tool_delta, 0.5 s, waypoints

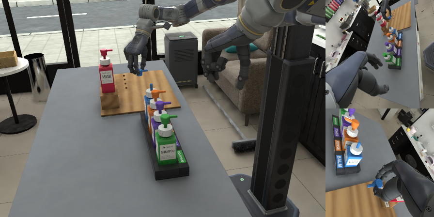R -110 449 1196, 0 100 -1, -52 -1 -86, 22, tips 15 29 123, 23 66 125, 6 66 125, -11 43 56, -22 42 51. L 135 275 656, 0 100 0, 70 0 -71, 54, tips 16 -12 125, 24 -82 126, 6 -81 125, -10 -40 66, -22 -39 60. Base. Camera 627, -2 46 89, 100 3 0

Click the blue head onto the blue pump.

R584561471501500503485t501507498i499496499m500497499r501499500l501499501 L500500499500500500499t500501500i500500500m499500500l500500500 B501500500
